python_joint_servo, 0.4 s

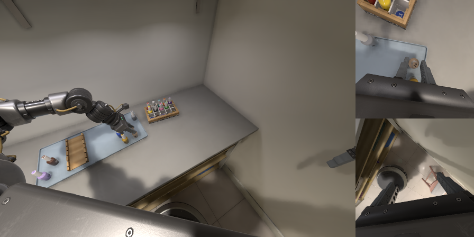R joints -15 116 12 120 -73 19 129, 364 -518 229, 0 0 -100, 0 -100 0, 110. L joints 79 67 -92 117 -54 -9 -93, 486 338 72, 29 -33 -90, -74 -67 0, 30. Torso joints 719. Base. Head 10 48. Camera 128 14 614, 66 12 -74, 17 -98 0
right.servo_j([-0.254, 2.027, 0.204, 2.094, -1.276, 0.340, 2.251])
right.gripper.move(0.110)
left.servo_j([1.373, 1.171, -1.605, 2.041, -0.950, -0.159, -1.626])
left.gripper.move(0.030)
torso.move(0.719)
base.move(0.000, 0.000, 0.000)
head.move(0.175, 0.833)

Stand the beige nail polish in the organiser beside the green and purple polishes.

left.gripper.move(0.000)
head.move(0.174, 0.833)
